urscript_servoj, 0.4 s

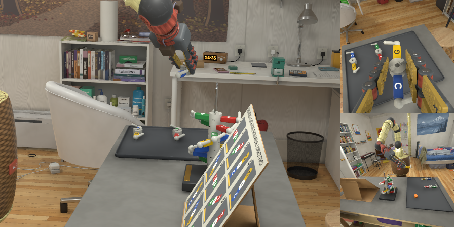R joints 9 -4 68 64 64 64 62, 651 130 289, 24 78 -58, 95 -31 -1, 30. Torso joints 295. Camera 696 -1428 527, -5 97 -24, 100 6 3
servoj([0.1561, -0.0747, 1.1885, 1.1095, 1.1255, 1.1084, 1.0852])
rq_move(196)
set_torso([0.295])

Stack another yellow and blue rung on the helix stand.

servoj([0.2252, -0.0568, 1.1166, 1.0844, 1.1819, 0.9482, 1.2525])
rq_move(255)
